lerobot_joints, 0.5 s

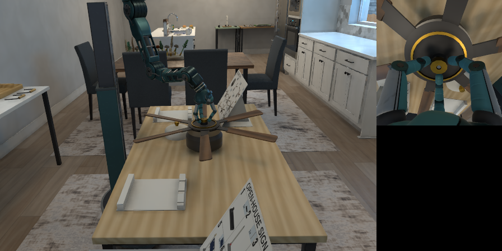R joints 55 17 83 20 -66 149, 372 -355 156, 0 1 -100, -90 44 1, 42, tips 0 -29 152, 26 15 152, -26 15 152. Torso joints 811. Base. Camera 47 -1825 723, 15 92 -37, 98 -18 -3
{"j1.pos": 54.8, "j2.pos": 17.2, "j3.pos": 83.2, "j4.pos": 19.7, "j5.pos": -65.7, "j6.pos": 149.2, "grip.pos": 29, "thumb_x.pos": 0.0, "thumb_y.pos": -29.5, "thumb_z.pos": 152.2, "index_x.pos": 25.6, "index_y.pos": 14.8, "index_z.pos": 152.4, "middle_x.pos": -25.7, "middle_y.pos": 14.8, "middle_z.pos": 152.1, "t1.pos": 811.0, "forward.pos": 0.0, "left.pos": 0.0, "turn_left.pos": 0.0}

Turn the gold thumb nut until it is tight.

{"j1.pos": 58.6, "j2.pos": 22.5, "j3.pos": 75.0, "j4.pos": 36.4, "j5.pos": -80.5, "j6.pos": 114.0, "grip.pos": 29, "thumb_x.pos": 0.0, "thumb_y.pos": -29.5, "thumb_z.pos": 152.1, "index_x.pos": 25.6, "index_y.pos": 14.4, "index_z.pos": 152.4, "middle_x.pos": -25.8, "middle_y.pos": 15.0, "middle_z.pos": 151.5, "t1.pos": 811.0, "forward.pos": -0.1, "left.pos": 0.0, "turn_left.pos": 0.0}
